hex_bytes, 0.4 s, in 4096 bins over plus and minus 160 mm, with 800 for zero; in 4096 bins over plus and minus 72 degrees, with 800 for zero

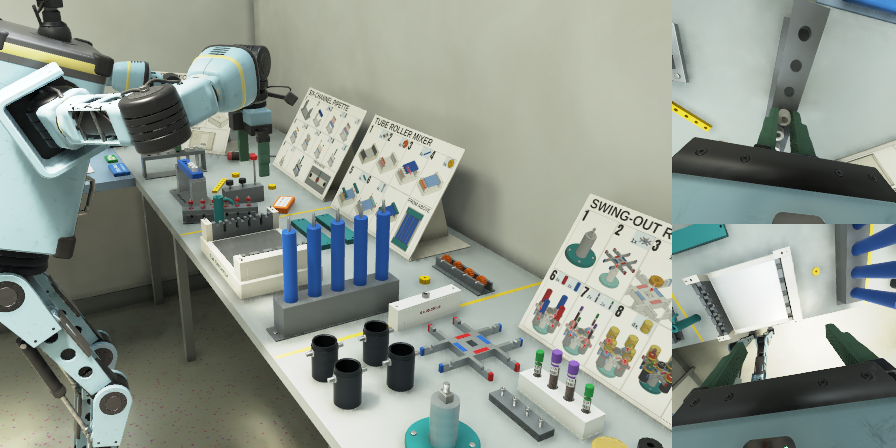R -174 415 1354, 0 100 0, 45 0 -89, 110. L -539 613 2193, 0 100 0, -43 0 90, 17. Base. Camera 1508, 0 38 93, 100 0 0

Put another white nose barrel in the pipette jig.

8008008008008008000008018026DA800800800FFF800800800
